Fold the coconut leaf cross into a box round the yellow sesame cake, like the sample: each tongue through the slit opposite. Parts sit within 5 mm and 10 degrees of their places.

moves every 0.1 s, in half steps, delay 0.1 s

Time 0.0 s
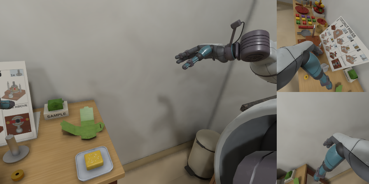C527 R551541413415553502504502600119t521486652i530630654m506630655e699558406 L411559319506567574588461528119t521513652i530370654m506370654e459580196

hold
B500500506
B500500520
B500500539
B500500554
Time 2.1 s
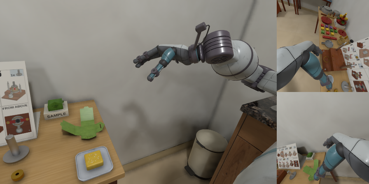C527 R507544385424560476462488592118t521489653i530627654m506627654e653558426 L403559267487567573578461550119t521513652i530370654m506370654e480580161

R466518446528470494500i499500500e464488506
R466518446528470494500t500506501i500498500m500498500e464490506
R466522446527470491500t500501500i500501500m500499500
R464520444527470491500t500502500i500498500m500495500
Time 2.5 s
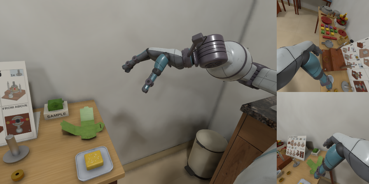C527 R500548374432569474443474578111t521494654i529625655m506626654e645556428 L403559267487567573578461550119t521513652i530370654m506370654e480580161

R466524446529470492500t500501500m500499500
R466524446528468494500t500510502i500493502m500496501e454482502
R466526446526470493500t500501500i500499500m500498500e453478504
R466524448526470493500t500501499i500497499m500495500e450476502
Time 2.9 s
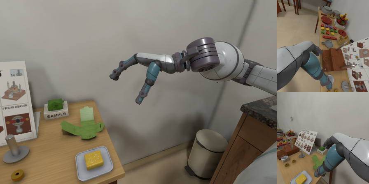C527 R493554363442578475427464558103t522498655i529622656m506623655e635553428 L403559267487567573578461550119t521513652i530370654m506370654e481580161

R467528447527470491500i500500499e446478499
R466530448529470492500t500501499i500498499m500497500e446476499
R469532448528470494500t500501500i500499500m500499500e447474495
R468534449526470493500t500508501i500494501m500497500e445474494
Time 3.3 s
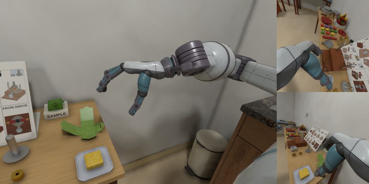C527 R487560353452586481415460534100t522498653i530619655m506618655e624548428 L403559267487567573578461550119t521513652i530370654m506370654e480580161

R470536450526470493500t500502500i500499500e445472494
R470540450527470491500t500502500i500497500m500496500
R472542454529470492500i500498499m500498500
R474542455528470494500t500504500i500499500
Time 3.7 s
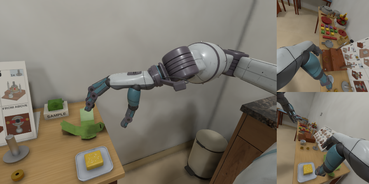C527 R482567344460591487409461511094t522502654i529616655m506616655e612542427 L403559267487567573578461550119t521513652i530370654m506370654e480580161

R475546456528470494500t500515501i500493501m500495500
R477550457527470491500t500501500i500498500m500497500e442466483
R477554462527470491500t500499500i501500500m500499500e445464482
R479554466526470493500t500503500i500497500m500498500e445468478
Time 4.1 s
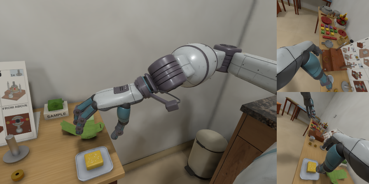C527 R477577335467594498407467484080t522510654i529611655m506611655e600537424 L403559267487567573578461550119t521513652i530370654m506370654e480580161

R483556471526472493500t500497499i500501500m500499500e451476481
R486554473526472493500t500500499i500498499m500497500e450474478
R488548478520478494500i500501500m500499500e458478481
R492534483515484495500t500508500i500495500m500496500e469482485
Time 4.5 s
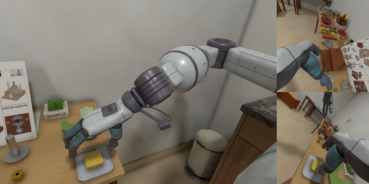C527 R473590329472595511412479457083t522507653i530611655m506610655e590531420 L403559267487567573578461550119t521513652i530370654m506370654e481580161

R497518493508492498500t499500500i500498500m500499500
R499506497503496499500t500499500
Rm500501500
hold
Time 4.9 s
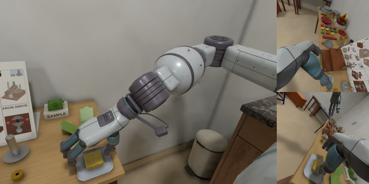C527 R472593328472595514414482451080t521508653i530608655m506608655e585528418 L403559267487567573578461550119t521513652i530370654m506370654e480580161

hold
R499506509505502492500t500501500i500499500m500499500
R498512518508506484500t500502500m500498500
R497518524510506480500m500499500
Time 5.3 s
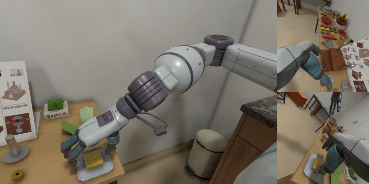C527 R472594329476596517413486452080t521508653i530608655m506608655e585527417 L403559267487567573578461550119t521513652i530370654m506370654e480580161

R495522523510506480500t500504500i500498500m500499500
R496526518507504485500t500503500i500497500m500497500
R496528514505504492500t500505500i500495500m500495500
R498532511t500504500i500495500m500495500e494508499
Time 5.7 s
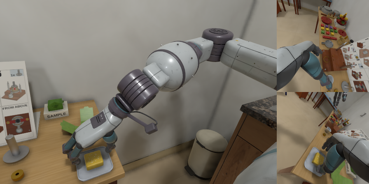C527 R472599334488597522411499455074t522511653i530606655m506606655e580522414 L403559267487567573578461550119t521513652i530370654m506370654e480580161

R496530510t500502500i500499500m500499500
R496528507t500504500i500498500m500499500
R497524505t500502500i500497500m500497500
R498514503t500501500i500498500m500499500
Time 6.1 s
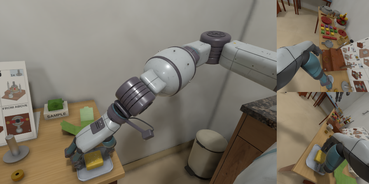C527 R471604335489597523410500455068t522514653i530603655m506603655e579524414 L403559267487567573578461550119t521513652i530370654m506370654e480580161

Rt500503500i500497500m500498500
Rt499500500i500499500
Rt500503500i500498500m500498500
Rt500501500
Rt500501500
Rt500503500i500497500m500498500
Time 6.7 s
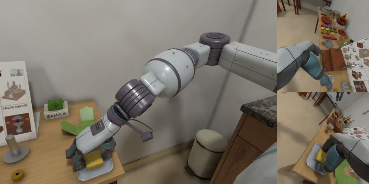C527 R471606336488597523410500455060t522518653i530598655m506599655e579526414 L403559267487567573578461550119t521513652i530370654m506370654e480580161

Rt500501500i500499500
Rt500502500i500499500
Rt500503500i500498500m500498500
Rt500502500i500497500m500497500
Ri500498500m500499500
Rt500503500i500497500m500498500
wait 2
Rt500503500i500497500m500498500
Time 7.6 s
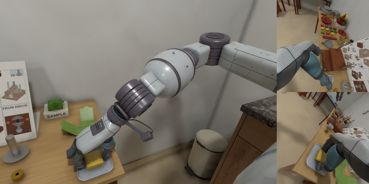C527 R471606336488597523410500455051t522522653i529594655m506595655e579526414 L403559267487567573578461550119t521513652i530370654m506370654e480580161

hold
Rt500504499
Ri500497499m500498499
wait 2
R499484502
R500466504
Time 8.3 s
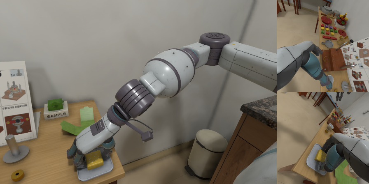C527 R471606336488597523410500455049t522523653i529592654m506593654e579526414 L403559267487567573578461550119t521513652i530370654m506370654e480580161

R493444515500502500500e512458500
R486434529500504500500e516452501
R475432555500506500500e519452500
R466442578498506499500
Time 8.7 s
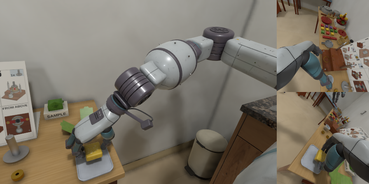C527 R470596339488597524410500456048t522523653i529592654m506593654e581519414 L403559267487567573578461550119t521513652i530370654m506370654e480580161

R457462596498506499500
R453484602500506500500e513498506
R455506599500506500500
R459518592502506501500
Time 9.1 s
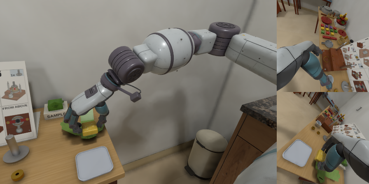C527 R462588356490597523408500460048t522524653i529592654m506593654e585515416 L403559267487567573578461550119t521513652i530370654m506370654e481580161

R468532574500506500500
R474540557502506501500e496524502
R482540536
R490530520502502501500
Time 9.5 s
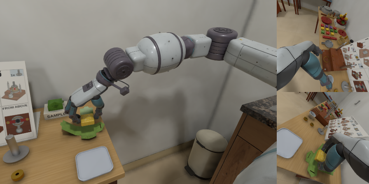C527 R455594372492597524407501464048t522524653i529592654m506593654e585521417 L403559267487567573578461550119t521513652i530370654m506370654e481580161

R497518508
hold
hold
hold
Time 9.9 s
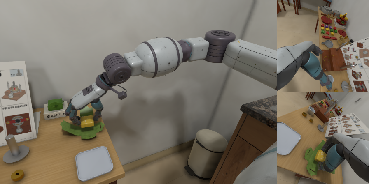C527 R454598375491597524406500465048t522524653i529592654m506593654e585523417 L403559267487567573578461550119t521513652i530370654m506370654e481580161

hold
R500512500500496500500
R502526501500494500500
R503534502500494500500
R502532501500496500500
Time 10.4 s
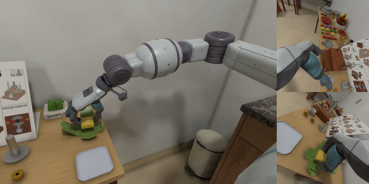C527 R454600375491597524407501463048t522524653i529592654m506593654e585525417 L403559267487567573578461550119t521513652i530370654m506370654e481580161

R500528500
R500520500500498500500i500499500e496510500
R500510500t500501500
Rt500499500i500501500m500501500
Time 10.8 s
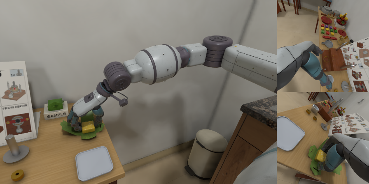C527 R454606375490597524408501461048t522524653i529592654m506593654e585529417 L403559267487567573578461550119t521513652i530370654m506370654e481580161

hold
R500498500t500499500i500501500m500502500
Rt500498500i500501500
Rt500497500i500503500m500503500
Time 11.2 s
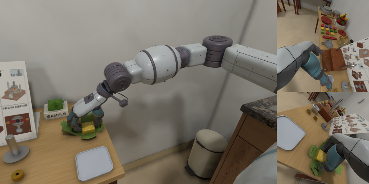C527 R454606375490597524408501461051t522522653i530593654m506594654e585529417 L403559267487567573578461550119t521513652i530370654m506370654e480580161

Rt500497500
hold
Ri500502500m500501500
Rt500499500
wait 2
R500484500t500499500i500501500m500501500
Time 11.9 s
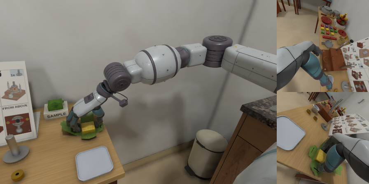C527 R454606375490597524408501461058t521519653i530597654m506597654e585529417 L403559267487567573578461550119t521513652i530370654m506370654e480580161

R496470500496500502500
R480458497487500506500e500498500
R465460492474502507500t500501500i500499500m500499500e496518500
R453464489466502509500t500503500i500498500e491536499
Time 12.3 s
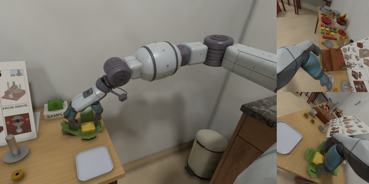C527 R452600375488598518408496461059t521519653i530598654m506598654e585528417 L403559267487567573578461550119t521513652i530370654m506370654e480580161

R447474486464502513500t500501500i500499500e491552499
R446488485468502518500
R447502483472502523500t500504500i500498500m500499500
R461522487480500521500t500501500i500499500
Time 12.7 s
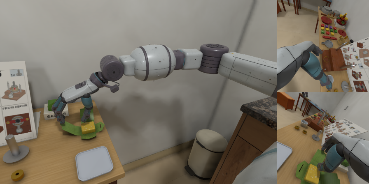C527 R441595371479598496409479465056t521520653i530597654m506597654e583537417 L403559267487567573578461550119t521513652i530370654m506370654e480580161

R478534491489500514500m499500500
R498528499500500500500t500503500i500498500m500499500
R512510503507500485500t500505500i500497500m500498500e490472496
R524490508510500480500t500503500e494452499
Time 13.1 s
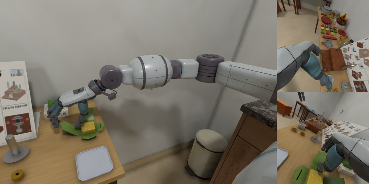C527 R437600369474596490410472466052t521523653i530595654m506596654e583547416 L403559267487567573578461550119t521513652i530370654m506370654e480580161

R528482508507500481500t500498500i500501500m500501500e502454501
R530482512504500486500t500493500i500505500m500504500e508466505
R531482515504500490500t500496500i500502500m500501500
R534484514503500492500t500494500i500504500m500503500
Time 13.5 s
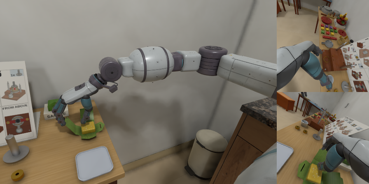C527 R443597371485599494408484466055t521521653i530596654m506597654e582539417 L403559267487567573578461550119t521513652i530370654m506370654e481580161

R535484512503500492500t500498500i500501500m500501500
R536492513t500495500i500505500m500504500
R540500515t500499500i500501500m500501500
R542508516t500496500i500504500m500504500e542496516
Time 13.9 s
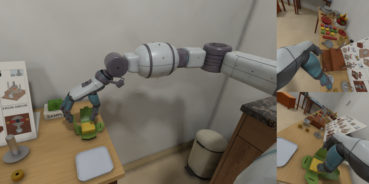C527 R450595374489599496407488465062t521517653i530600654m506600654e587536419 L403559266487567573578461550119t521513652i530370654m506370654e480580161

R542514516499500502500t500498500i500501500m500501500
R538520514498500503500t500495500i500504500m500504500
R536530513498500503500t500499500i500501500m500501500
R529532511499500506500t500496500i500504500m500504500
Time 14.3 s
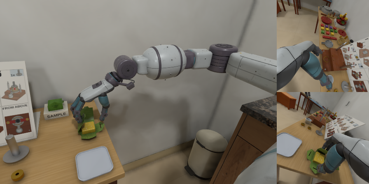C527 R459598377487599495407486466069t521513653i530603654m506603654e596536422 L403559267487567573578461550119t521513652i530370654m506370654e481580161

R521528508497500508500t500499500i500501500m500501500
R515524507496500510500t500496500i500504500m500504500
R510520504496498510500t500494500i500506500m500506500
R506514501496500507500i500505500m500507500
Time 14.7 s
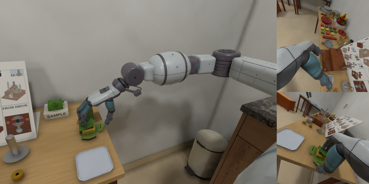C527 R462604379481598493408480466074t521511653i530606654m506606654e603542424 L403559267487567573578461550119t521513652i530370654m506370654e481580161

hold
R500500500500500500500m500503500
hold
Rm500499500
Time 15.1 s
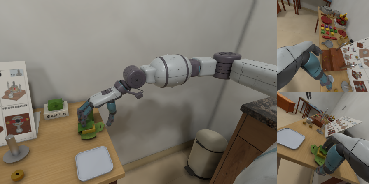C527 R463605379479598492409478466084t521506653i530610654m506612654e605545425 L403559267487567573578461550119t521513652i530370654m506370654e481580161

hold
Rm500498500
hold
hold
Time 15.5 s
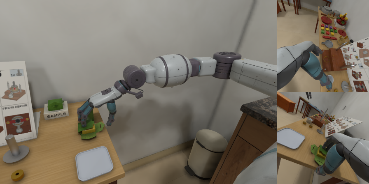C527 R463605379479598492409478466084t521506653i530610654m506611654e605545425 L403559267487567573578461550119t521513652i530370654m506370654e481580161

hold
Rt500502500i500499500
R502502501499500502500t501506500i500496500m500499500
R503502502t501509500i500494500m500497500
R505502503499500502500
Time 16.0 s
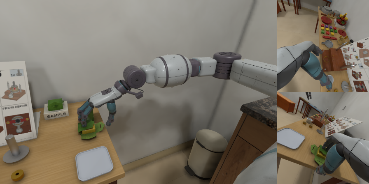C527 R463605379479597492409477466079t521509653i530607654m506611654e605545425 L403559267487567573578461550119t521513652i530370654m506370654e481580161

R505500503499500502500t500509500i500493500m500495500
R506502501t500508500i500493500m500494500
Rt499497500i500501500m500496500
hold
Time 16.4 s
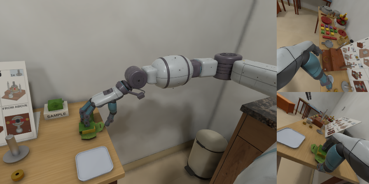C527 R464605379478597492409476466063t522519653i530600654m506605654e607546425 L403559267487567573578461550119t521513652i530370654m506370654e481580161

Rt500493500
Rt500497500
hold
hold
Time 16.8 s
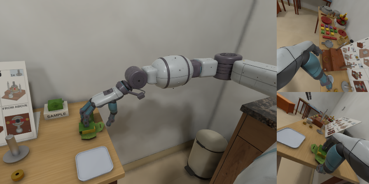C527 R464605379478597492409476466071t521512653i530604654m506604654e607546425 L403559267487567573578461550119t521513652i530370654m506370654e481580161

hold
R494488499503500492500t500499500i500501500m500501500e479472496
R487474494507500485500
R472468488509500482500t500499500
R463476484506500483500i500501500m500501500
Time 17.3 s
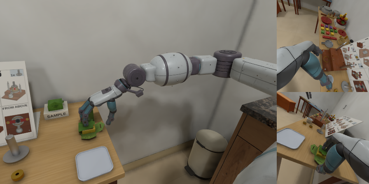C527 R463603379482598493408481466072t521512653i530604654m506605654e604542425 L403559267487567573578461550119t521513652i530370654m506370654e480580161

R457484482505500484500
R457492485507500485500
R464498487506500487500
R471500489504500490500e456482480
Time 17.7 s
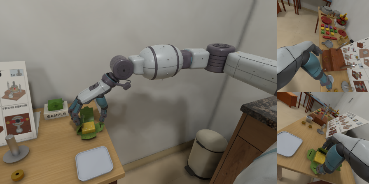C527 R456599376494600498407493465074t521511653i530605654m506605654e591536420 L403559267487567573578461550119t521513652i530370654m506370654e480580161

R484500495
R494500499
hold
hold
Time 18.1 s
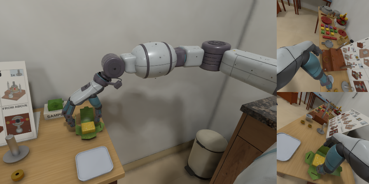C527 R452599375498600499406498465074t521511653i530605654m506605654e585534417 L403559267487567573578461550119t521513652i530370654m506370654e481580161

hold
R508506503501500498500t500498500i500501500m500501500
R516510508502500497500
R523512512t500497500i500503500m500503500
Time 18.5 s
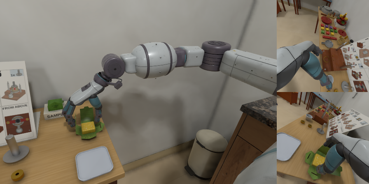C527 R452600375498600499406498465074t521511653i530605654m506606654e585534418 L403559267487567573578461550119t521513652i530370654m506370654e481580161

R528508512t500499500i500501500m500501500
R530508512499500502500t500497500i500503500m500503500
R529508511497500505500t500499500i500501500m500501500
R529512511494500513500t500497500i500502500m500502500e551518520
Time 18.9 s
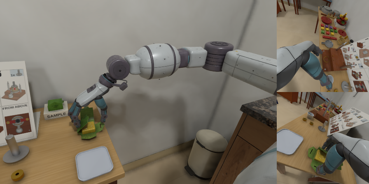C527 R458602377499600500406499465079t521509653i530608654m506608654e590534420 L403559267487567573578461550119t521513652i530370654m506370654e481580161

R525514509492500521500t500499500
R521514508491500522500t500498500i500502500m500502500
R513512506492500521500
R505508503494500513500m500501501
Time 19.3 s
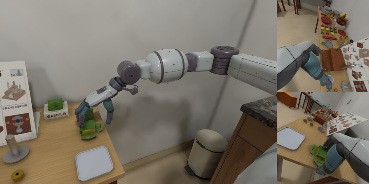C527 R462604379487599495407486465083t521507653i530610654m506610654e601540424 L403559267487567573578461549119t521513652i530370654m506370654e481580161

hold
R498500499499500502500
hold
hold
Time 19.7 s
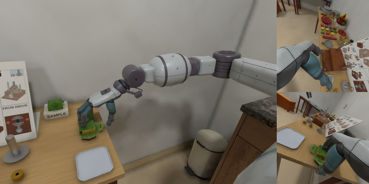C527 R463605379481598493408480466085t521506653i530610654m506611655e604544425 L403559267487567573578461550119t521513652i530370654m506370654e481580161

R501502498499502502500t500502500i500498500m500499500
R501504498t500503500
R501504498499500502500t501506500i500496500m500498499
R500504500499500502500t500506500i500496500m500498499
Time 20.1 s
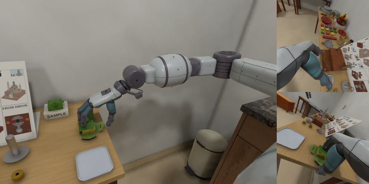C527 R463605379480598493408478467083t521507653i530609654m506611655e605544425 L403559267487567573578461550119t521513652i530370654m506370654e481580161

Rt500507500i500495500m500497499
R500504500t500507500i500495500m500496500
Rt500498500i500499500m500495500
Ri500501500m500495501
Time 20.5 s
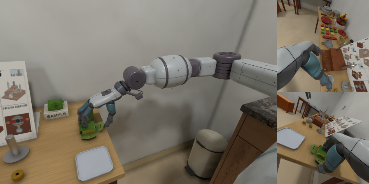C527 R463605379479597492409477467071t521515653i530604654m506609654e605545425 L403559267487567573578461550119t521513652i530370654m506370654e481580161

hold
Rm500496501
hold
hold
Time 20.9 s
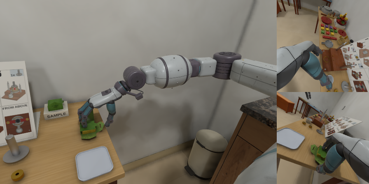C527 R463605379478597492409477467074t521511653i530605654m506606655e605545425 L403559267487567573578461550119t521513652i530370654m506370654e481580161

hold
hold
Rm500498500
Rt500501500i500499500
